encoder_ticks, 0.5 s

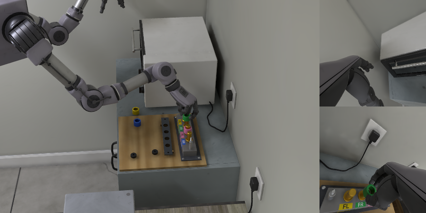R joints 26 16 75 -16 -80 55, 573 -487 111, -1 0 -100, 50 -87 0, 27, tips 14 26 124, 22 67 125, 5 67 125, -12 43 56, -28 40 51. L joints 44 -13 97 -14 -103 -2, 616 192 328, 0 0 -100, -100 0 0, 96, tips 15 12 123, 26 -105 124, 5 -106 125, -16 -106 122, -40 -102 103. Torso joints 697. Base. Camera -442 -1766 1354, 45 66 -59, 82 -57 0
2344,2233,2897,1869,1137,2675,27,14,26,124,22,67,125,5,67,125,-12,43,56,-28,40,51,2544,1895,3148,1892,875,2030,96,15,12,123,26,-105,124,5,-106,125,-16,-106,122,-40,-102,103,697,0,0,2048

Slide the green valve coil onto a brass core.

2345,2221,2881,1837,1151,2677,11,15,32,123,22,63,124,5,64,124,-12,43,56,-27,39,51,2544,1895,3148,1892,875,2030,96,15,12,123,26,-105,124,5,-106,125,-16,-106,122,-40,-102,103,697,0,0,2048
